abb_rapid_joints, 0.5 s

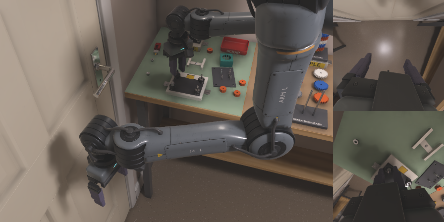R joints -2 0 -18 90 16 -87 31, 402 -145 54, 0 0 -100, -48 -88 0, 27. L joints -10 -6 31 101 -27 -90 -4, 330 380 71, 0 0 -100, 0 -100 0, 94. Torso joints 786. Base. Camera -23 729 852, 33 -61 -72, -88 -47 0
T_ROB_R: MoveAbsJ [-2.4,0.0,-18.2,90.0,16.2,-87.5,30.7], vmax, fine, tool0;
T_ROB_R: g_MoveTo 27.0;
T_ROB_L: MoveAbsJ [-9.6,-5.8,30.6,101.3,-26.8,-90.1,-4.3], vmax, fine, tool0;
T_ROB_L: g_MoveTo 94.0;
Set_torso [785.7];
Set_base [0.0,0.0,0.0];

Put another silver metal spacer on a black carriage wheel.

T_ROB_R: MoveAbsJ [7.3,-1.8,-18.3,84.7,16.0,-92.2,31.1], vmax, fine, tool0;
